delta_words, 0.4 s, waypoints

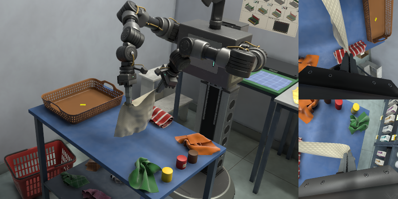R -43 709 1324, 10 93 -35, -29 -31 -90, 2. L 95 710 1457, -37 88 29, -29 -40 87, 2. Base. Camera 947, 3 47 88, 100 -7 0

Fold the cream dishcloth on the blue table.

R left 27 down 18 away 25 tipaway 2 tipleft 1 close 2 L left 26 down 18 away 25 tipaway 0 close 2 B500500500
